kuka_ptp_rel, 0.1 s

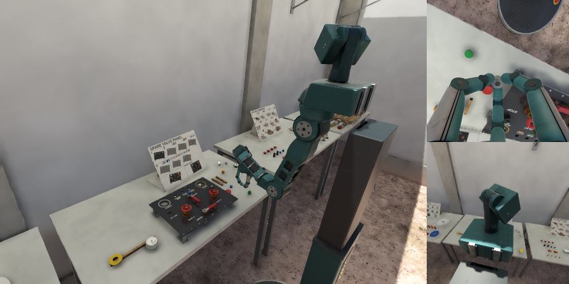R joints 3 9 107 -43 -109 -107, 413 -87 128, 0 0 -100, 5 100 0, 15, tips 0 -16 152, 13 8 153, -14 8 152. Torso joints 796. Base. Camera -239 830 899, 65 -64 -42, -69 -72 4

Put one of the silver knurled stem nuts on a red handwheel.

PTP_REL {A1 -3.32, A2 0.16, A3 0.33, A4 -0.05, A5 -0.21, A6 -0.56}
GRIP(0.2)
